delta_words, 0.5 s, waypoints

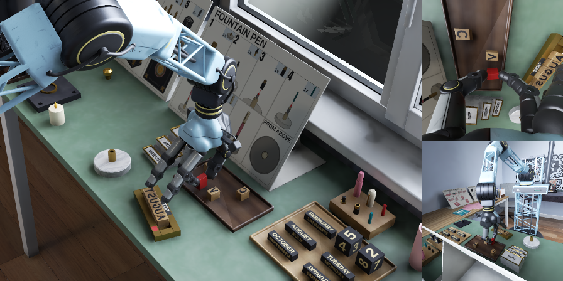R 26 1063 1232, -3 100 -3, -78 -4 -62, 21, tips 0 -23 176, 30 125 156, 0 22 178, -30 125 156. Camera 1113, 3 62 79, 100 -4 0

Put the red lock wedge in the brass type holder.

R left 15 up 57 near 35 cw 1 close 15t500507497i500500500m500488496r500500500
